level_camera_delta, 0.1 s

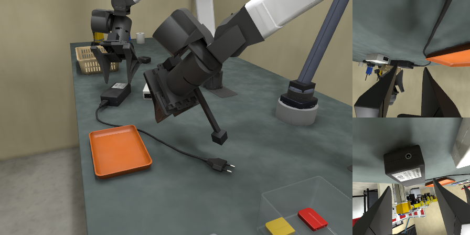R -185 276 786, -11 71 -70, 98 -5 -21, 75. L -19 269 522, -48 64 60, -78 1 -63, 46. Camera 329, 0 46 89, 100 0 0

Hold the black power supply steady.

R498518492505498504500 L500500500500500500500
